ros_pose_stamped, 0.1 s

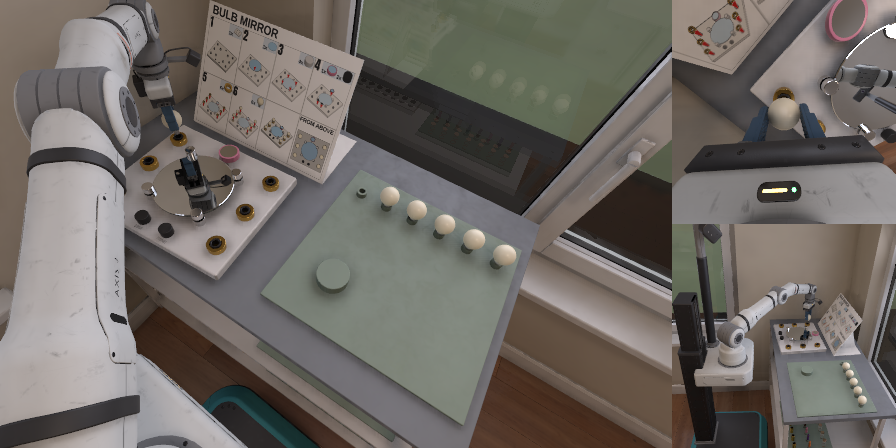R 563 564 99, 0 0 -100, -54 -84 0, 44. Base. Camera 205 -106 671, 50 26 -82, 56 -82 8
pose: {position: {x: 0.5634, y: 0.5635, z: 0.0988}, orientation: {x: -0.960, y: 0.281, z: -0.001, w: 0.001}}
gripper: {position: 0.0437}
base: {forward: 0.0000, left: 0.0000, turn_left: 0.000}

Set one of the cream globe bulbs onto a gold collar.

pose: {position: {x: 0.5638, y: 0.5647, z: 0.0892}, orientation: {x: -0.960, y: 0.281, z: -0.001, w: 0.001}}
gripper: {position: 0.0343}
